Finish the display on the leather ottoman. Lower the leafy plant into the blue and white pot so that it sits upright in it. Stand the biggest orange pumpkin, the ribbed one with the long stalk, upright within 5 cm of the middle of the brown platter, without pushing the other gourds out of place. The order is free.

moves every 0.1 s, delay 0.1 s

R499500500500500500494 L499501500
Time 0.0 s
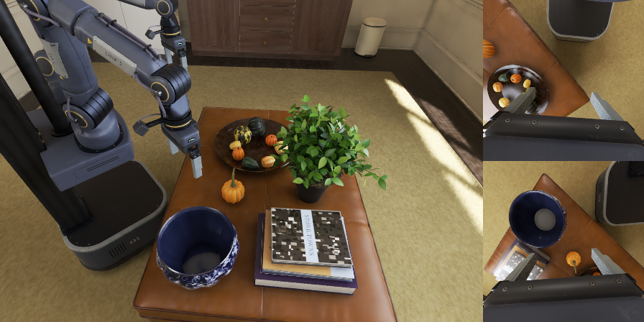C543 R463627382500600500436500577110e398536410 L435622515500600500436500577110e359544522

R502504505500503500500
R508510512500508500485
R514516521500513500500
R519520527500517500491
R521522530500519500500
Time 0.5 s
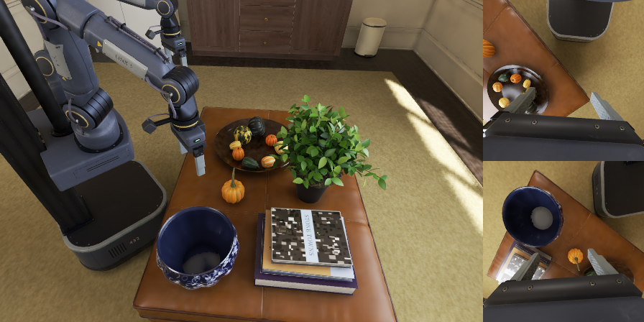C543 R468633389500600500450500586086e403537409 L435622515500600500436500577110e360544522

R522524531500520499491
R522523530500520499500
R522523531500520500491
R523524532500520500500
R522523531500520499492
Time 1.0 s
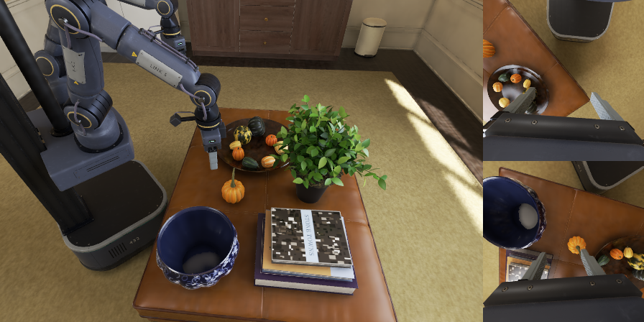C543 R480645405499600500483500599068e417542409 L435622515500600500436500577110e360544522

R521524530500520499500
R522526530500520499494
R521530529500518500500
R517532524500516500500
R511530517500511499500
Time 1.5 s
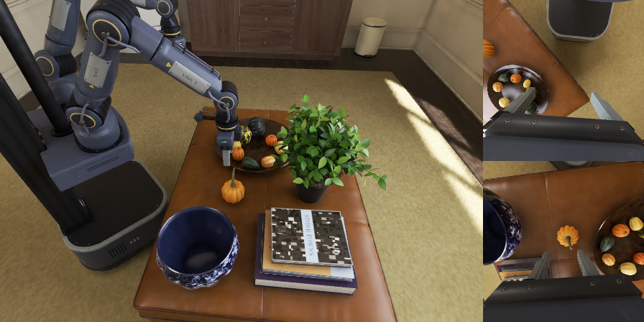C543 R491659420499600500516500599054e432551414 L435622515500600500436500577110e359544522

R505523508500506499500
R501515503 L498500500
R500508500
R499503500
R499501500
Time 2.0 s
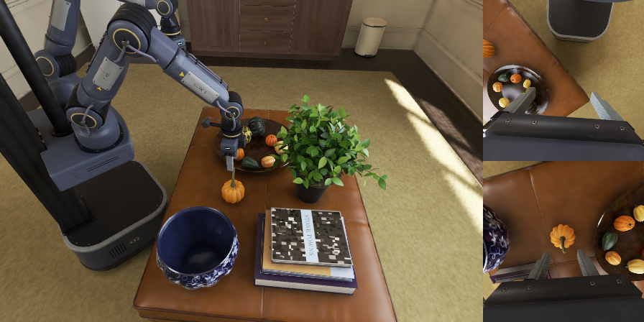C543 R492666422500600500521500598054e437554416 L435622515500600500436500577110e359543522

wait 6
R498500500
hold
hold
R499502500
R500513499
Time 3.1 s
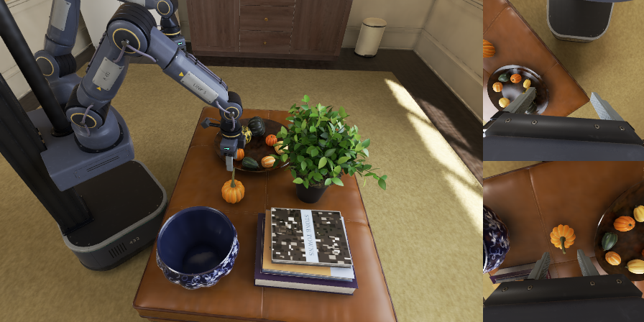C543 R492667422500600500521500598054e437554416 L435622515500600500436500577110e359544522

R500526499
R500534498
R499534499
R499530499501500499500
R499525500
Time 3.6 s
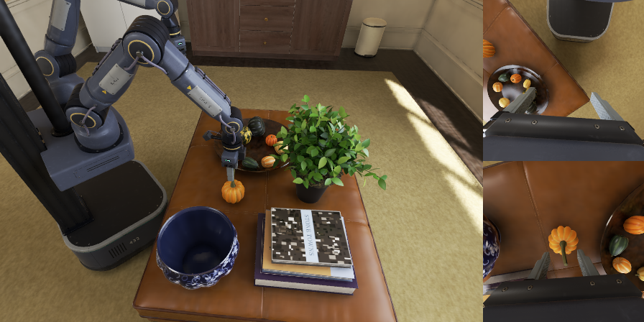C543 R492682421500600500521500598054e445562416 L435622515500600500436500577110e359544522

R500520499
R500517500
R499511500
hold
hold
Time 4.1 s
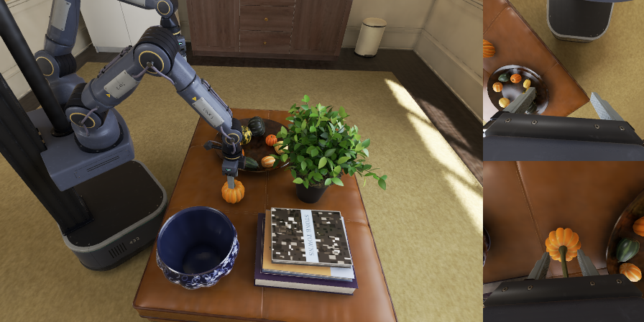C543 R493689421500600501521499598054e448567416 L435622515500600500436500577110e359543522

R499500500500500500460
R499500500500500500460
R499500500500500500460
hold
R500500500500500500460
hold
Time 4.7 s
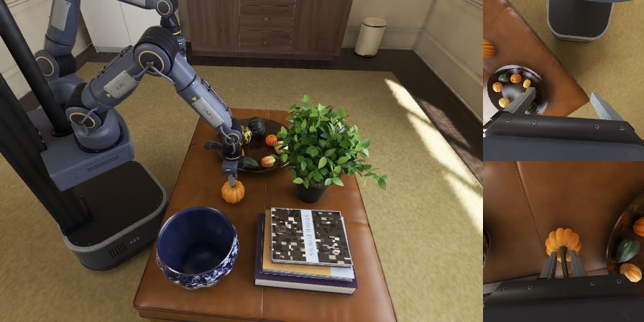C543 R493689421500600501521499598014e448567416 L435622515500600500436500577110e359543522

hold
hold
hold
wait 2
R500487505
R502472510
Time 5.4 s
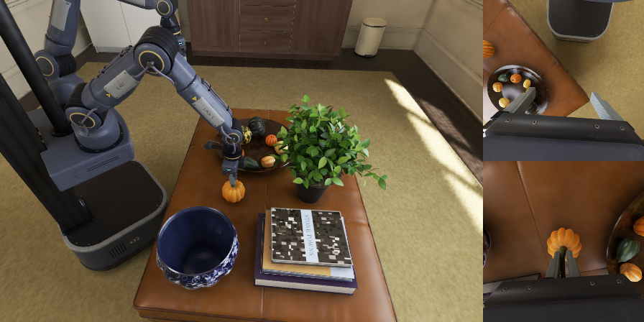C543 R493687422500600500521500598011e447566417 L435622515500600500436500577110e359544522

R505456516
R507450520e479475505
R510450528e482479507
R512456535e489486512
R516465545e497493518
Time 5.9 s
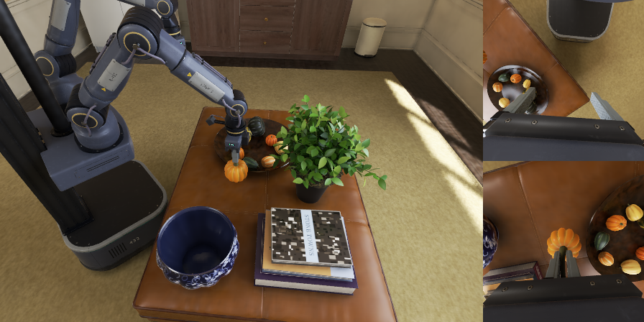C543 R497664434500600500521500598011e439555421 L435622515500600500436500577110e359544522

R518477551499500500500e505502522
R519489555
R520496556
R520500554
R520501556
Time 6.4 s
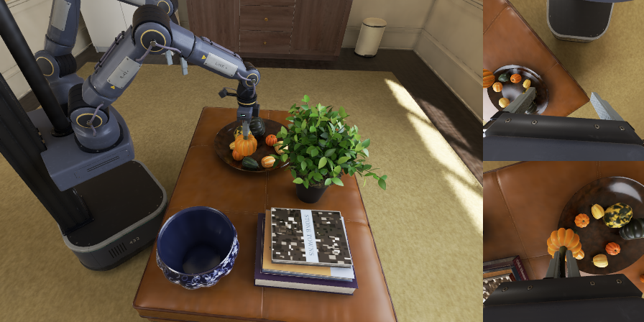C543 R507658461499600499521501598011e445561434 L435622515500600500436500577110e359544522

R519502556
R519505554
R516513547
R512520536
R507522520
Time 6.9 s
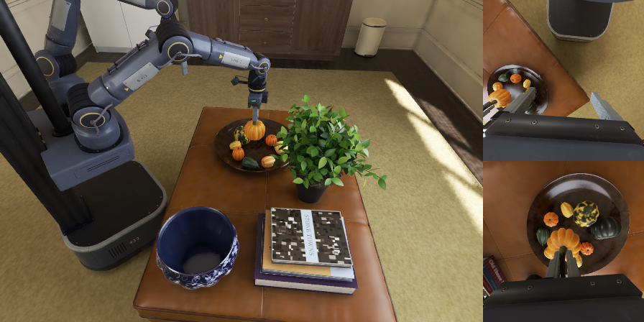C543 R516663486499600499521501598011e453575451 L435622515500600500436500577110e359544521

R503519508
R500511501
hold
hold
hold
R500510499
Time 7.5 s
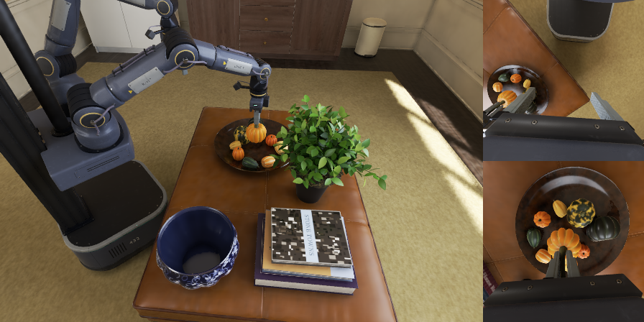C543 R517669488500600500521500598011e454579453 L435622515500600500436500577110e359544521

R501522498
R501530498501500500500
R500528499
R499524500
R499518500
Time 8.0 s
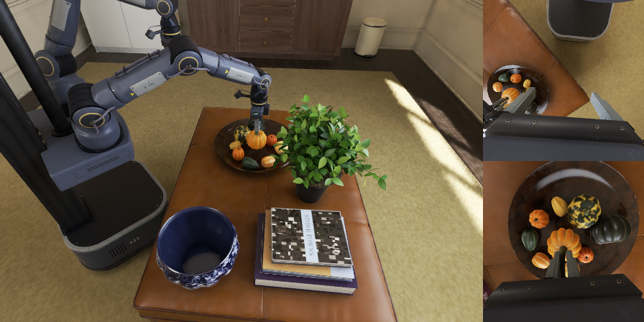C543 R517681488500600501521499598011e457586454 L435622515500600500436500577110e359544521

R499513500
R499511500500500499528
R499507500
hold
hold
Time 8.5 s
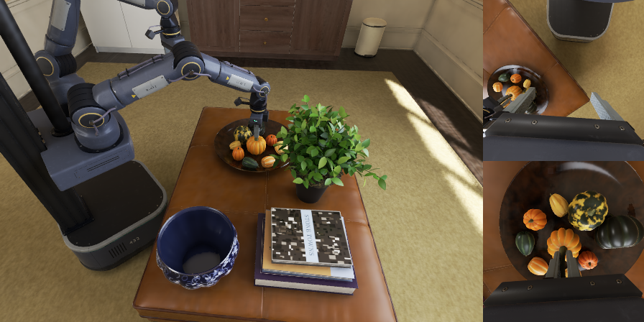C543 R517686488500600501521499598024e458589454 L435622515500600500436500577110e359544521

hold
hold
hold
hold
R499486501
R499471501
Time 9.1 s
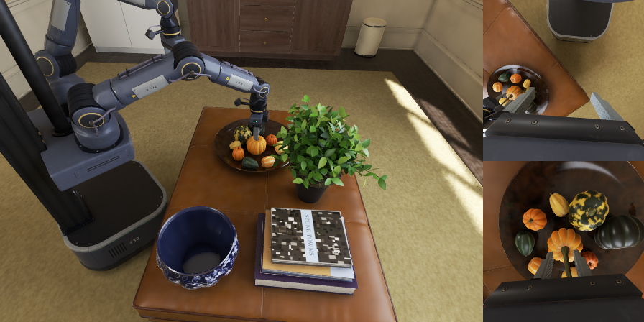C543 R517685488500600501521499598039e458588454 L435622515500600500436500577110e359544521

R499456501
R500449498500500500503
R501446493500502498500
R503448485500505495507
R505454474500508490500
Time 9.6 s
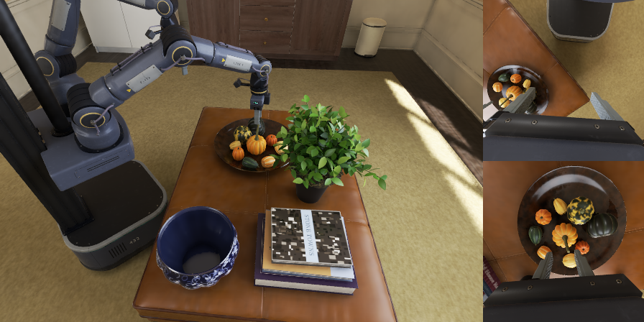C543 R518660485504600501524498597046e451573450 L435622515500600500436500577110e359544521

R507460466501511487505
R508464461501512486500
R508466459501513485505e477468476
R508467459500513485500e476471477
R508468460500513485504
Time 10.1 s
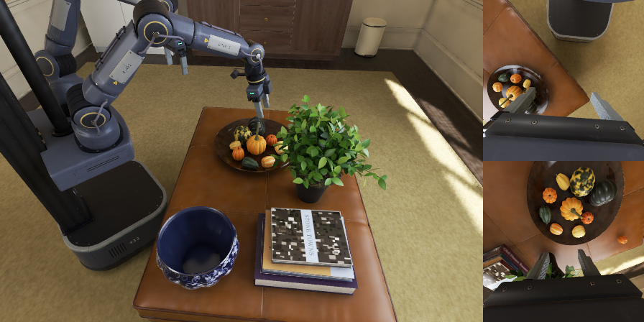C543 R523641465529596499542488590056e439555438 L435622515500600500436500577110e359543521

R508467460501513485500
R508466459501513485505
R508465458501513485500
R507467460500512486505
R508466458500513485500
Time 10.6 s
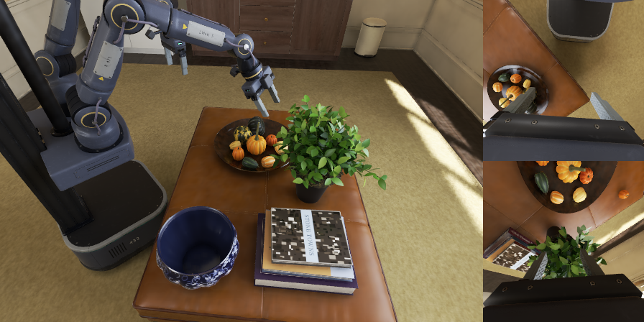C543 R527623444551585491557474578070e427545430 L435622515500600500436500577110e359543522

R509467459500512485505
R512467456501513485500
R517471458501512485500
R525481463500510488500
R529490471500507491500
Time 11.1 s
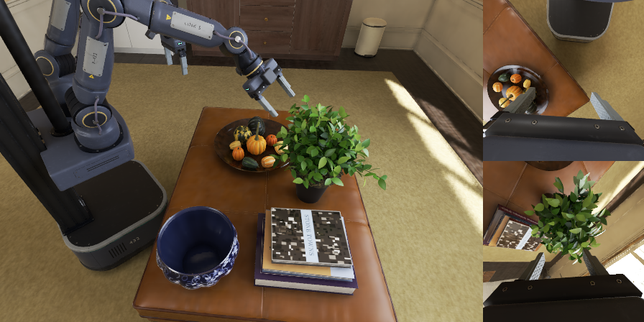C543 R536609424568571480563458565075e423542427 L435622515500600500436500577110e359543522

R525499483500504495500
R518503492
R509503498
R504502499
hold
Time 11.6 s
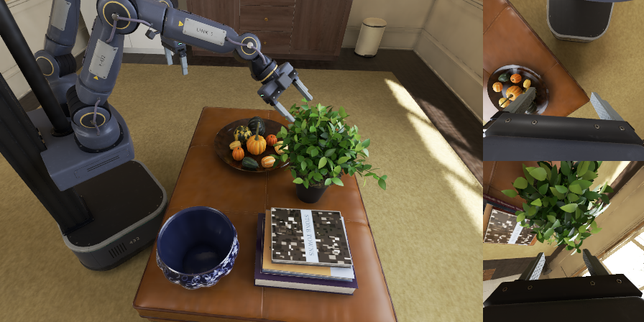C543 R545609419570568478564455563075e429546429 L435622515500600500436500577110e359543522

hold
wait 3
R498499501
hold
hold
hold
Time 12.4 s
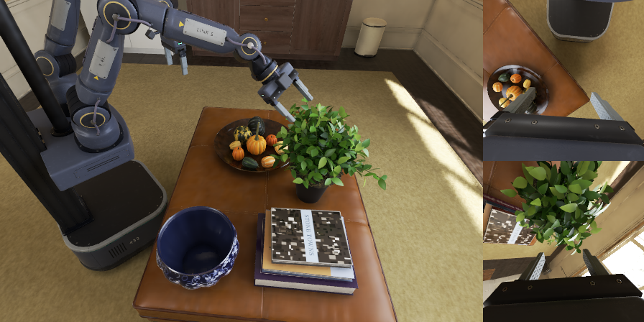C543 R545609419570568478564455563075e429546429 L435622515500600500436500577110e359543522

R507507497500501500500
R516513493
R520518492500501499500
R518516492
R516515494
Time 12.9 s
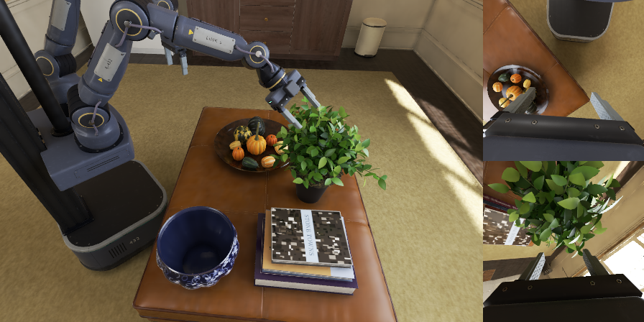C543 R552615416570567477564454562075e436552430 L435622515500600500436500577110e359543522

R514514494
R512513496
R510511497
R506506498
hold
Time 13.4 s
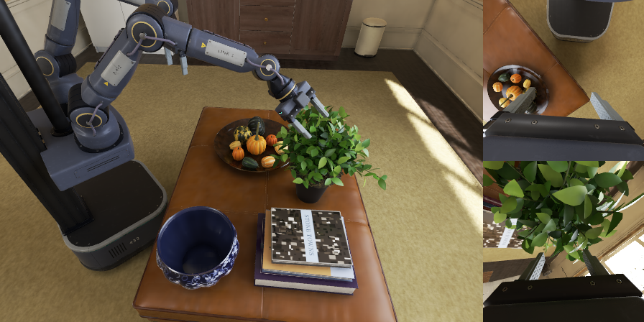C543 R559621414570567477564454562075e443558430 L435622515500600500436500577110e359543522

hold
R498501500500500500460
R498501500500500501460
R498501500500500501460
hold
R498503501500500500460
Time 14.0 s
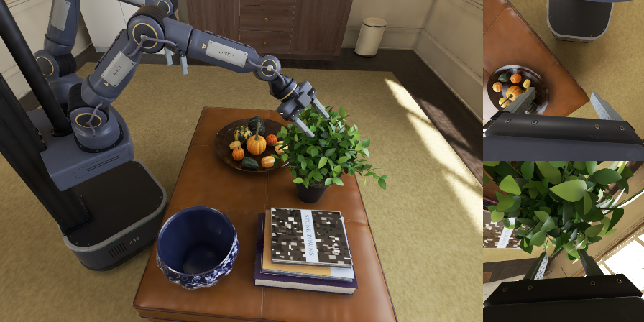C543 R558620414570567477564454561060e443558429 L435622515500600500436500577110e359543522

R499502502500500500490
R499502502500500500490
R499502502500499501490
hold
hold
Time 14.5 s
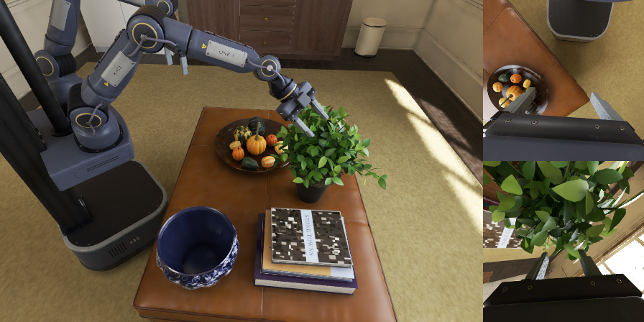C543 R558620414570567477564454561060e443558429 L435622515500600500436500577110e359543522

R499502501500500500500
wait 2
R499492501
R498480501
R494462497
R489449494501498497500
R479447486502497496500
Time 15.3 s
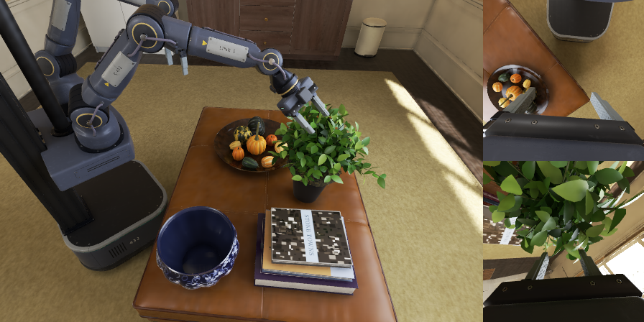C543 R557612413568569476565457562060e439554427 L435622515499600500436500577110e359543522

R471454479502497498500
R466458474501496499500
R466461475501496498500
R465461473502496498500
R464462474502496498500
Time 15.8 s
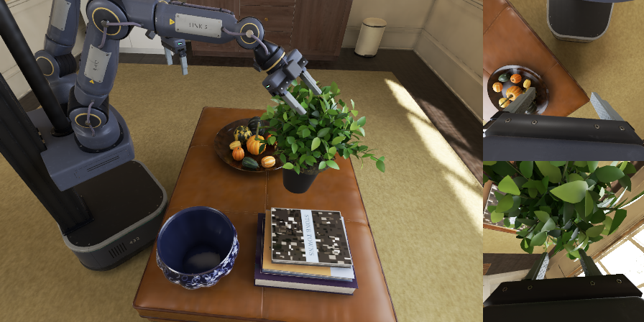C543 R543591401571568481560456567060e421543417 L435622515499600500436500577110e359543522

R462466472502496498500
R460469470502496498500
R458474468501495499500
R457479468501495500500
R456484468501496499500
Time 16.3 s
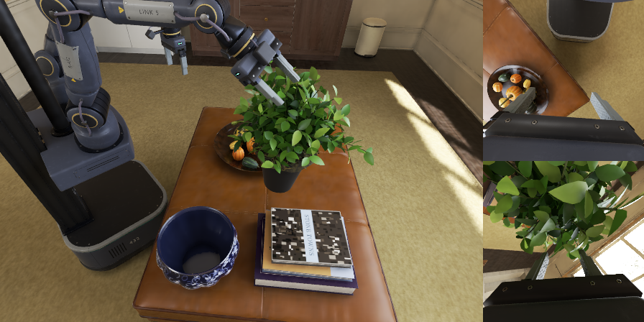C543 R524576386572568487554456571060e403537410 L435622515500600500436500577110e359543522

R454488466502496499500
R454493466501496499500
R454496466501496500500
R454497466501496499500
R454498466501496499500
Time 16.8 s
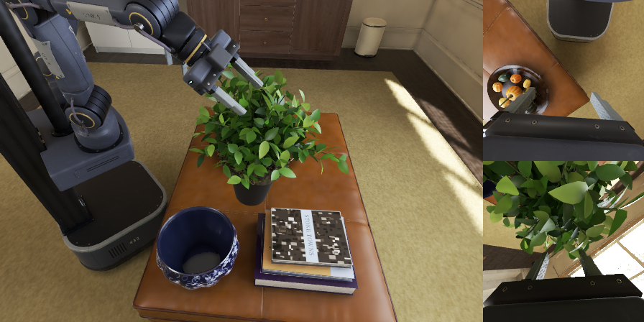C543 R501572368573568493549455575060e388534410 L435622515500600500436500577110e359543522

R454498466501496499500
R453499466501496500500
R454498467502496500500e502500503
R456500468502496500500
R462505472501497499500
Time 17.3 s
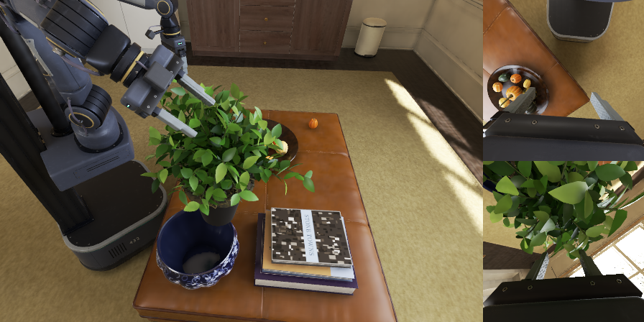C543 R479572350573568499542455579060e386534411 L435622515500600500436500577110e359544522

R467512476501498499500
R477521484501498500500
R485527491
R492529496
R495528499
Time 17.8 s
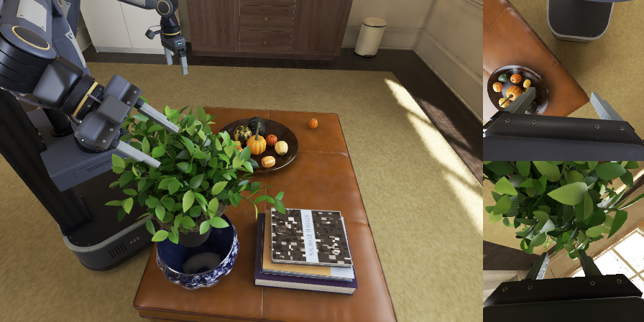C543 R467582341573568501539456581060e392534411 L435622515500600500436500577110e359544522

R498521501
R498514502
R497507501
hold
hold
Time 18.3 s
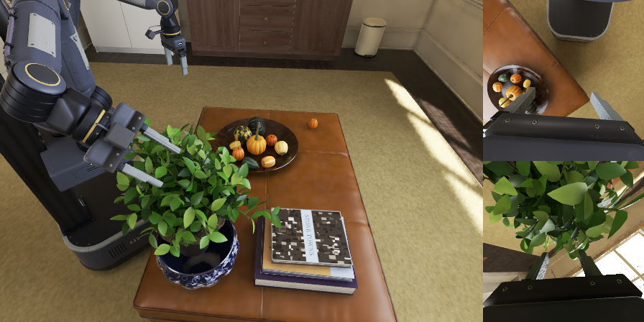C543 R466591340573568501540456581060e395535410 L435622515500600500436500577110e359544522

R499498502502500499500
R499500501503500498500
R502508501
R504519500
R506530499
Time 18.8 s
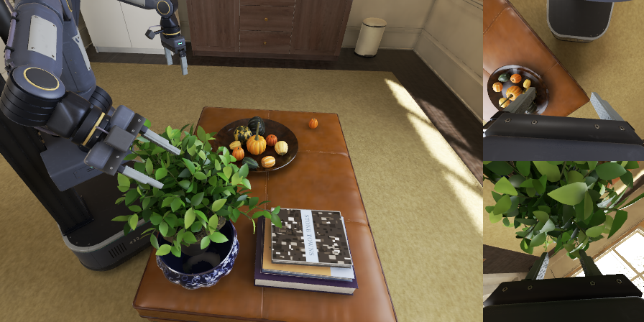C543 R467593340574567503539454580060e399536410 L435622515500600500436500577110e359544522

R506536499
R504534500
R500527501
R498520501
R498516502
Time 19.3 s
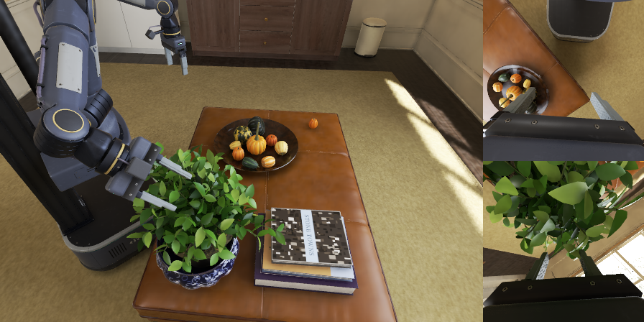C543 R470610340574567502539455580060e411540408 L435622515500600500436500577110e359544522

R498514502
R497512501
R495511501
R493508501
R490506501502500500500
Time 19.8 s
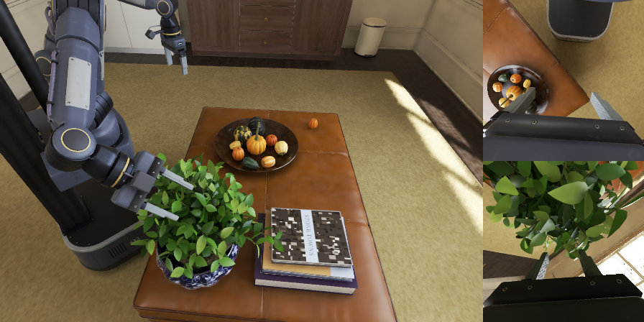C543 R469617340574567502539454580060e415542407 L435622515500600500436500577110e359544522

R490507501500500501517
R493505501
hold
hold
hold
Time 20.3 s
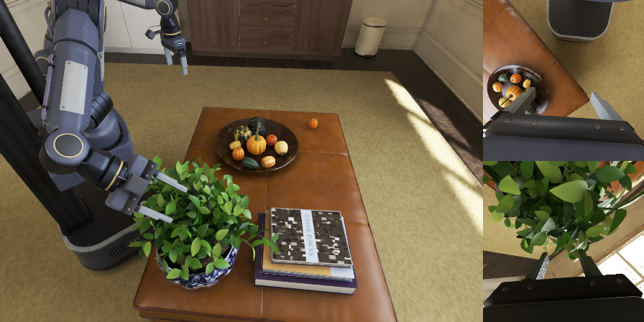C543 R466618340574567502539454580069e415542407 L435622515500600500436500577110e359544522

hold
hold
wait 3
R498501499
hold
hold
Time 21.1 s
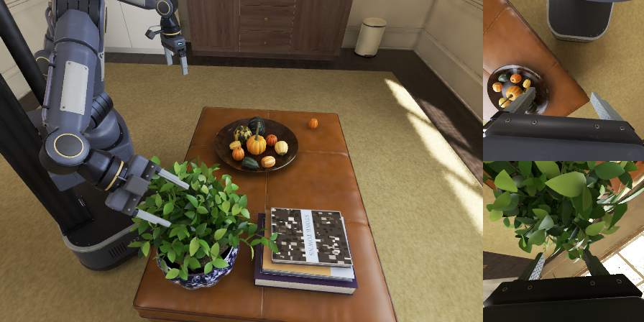C543 R466619340574568502539454580077e415543406 L435622515500600500436500577110e359544522

R499501500
hold
R498499500
R491494501
R483487501
R476482501
R475480501
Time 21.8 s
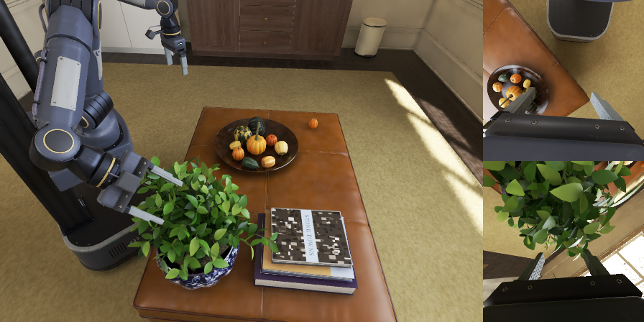C543 R460614340574567502539454580077e410540408 L435622515500600500436500577110e359544522

R478476501
R480471500
R485467500
R489467500
R494472500
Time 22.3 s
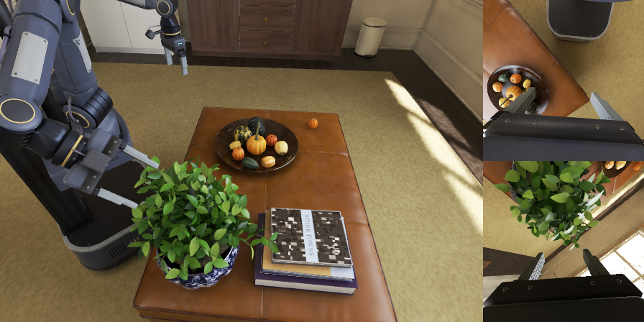C543 R452599340574567502539454580077e395535411 L435622515500600500436500577110e360544522

R496482500
R498490500
hold
hold
hold
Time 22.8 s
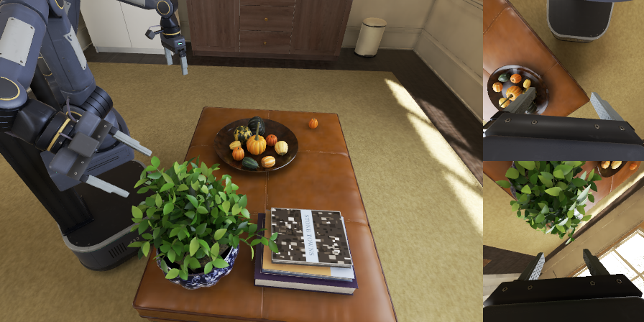C543 R451594340574568502539454580077e391534412 L435622515500600500436500577110e360544522

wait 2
R499501501
hold
R500500501
hold
R499500500
hold
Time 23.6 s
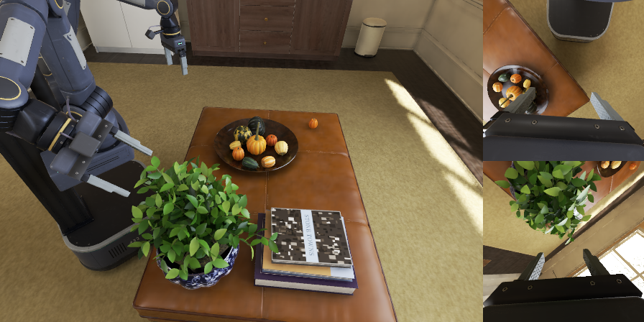C543 R451594340574567502539454580077e391534412 L435622515500600500436500577110e359544522

hold
hold
hold
hold
hold
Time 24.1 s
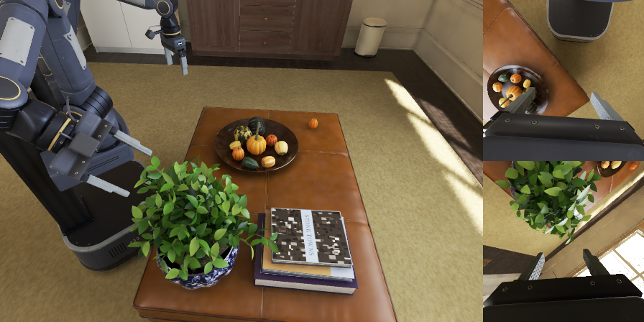C543 R451594340574567502539454580077e391534412 L435622515500600500436500577110e359544522

hold
hold
hold
hold
hold
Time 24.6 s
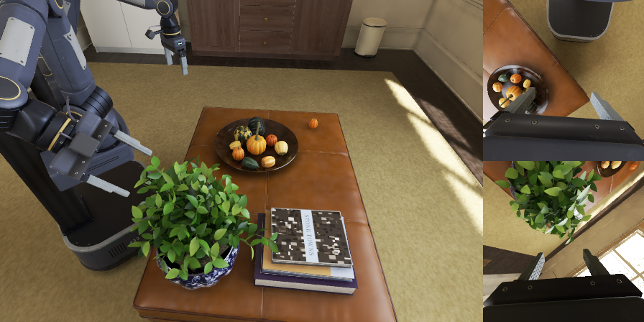C543 R451594340574567502539454580077e391534412 L435622515500600500436500577110e359544522

done
